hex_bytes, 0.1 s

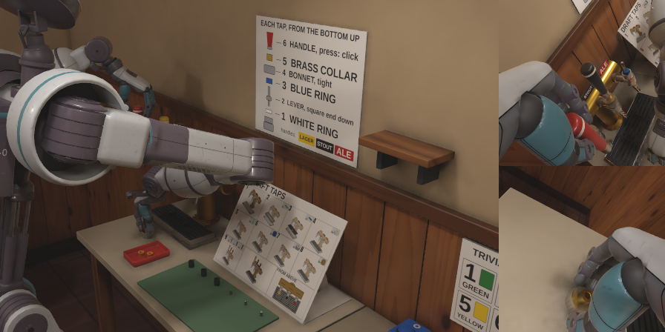R -353 918 1731, 2 100 -4, -45 5 89, 41, tips 22 28 153, 33 89 154, 9 89 154. L -379 542 1848, 0 100 0, -100 0 -4, 19, tips 22 -37 153, 34 -78 154, 9 -76 155. Camera 947, 0 37 93, 100 0 0

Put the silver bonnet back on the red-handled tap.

801801809800800800AA87FB7DD806800800800800800800800800800800800800F65800800800800800800800800800
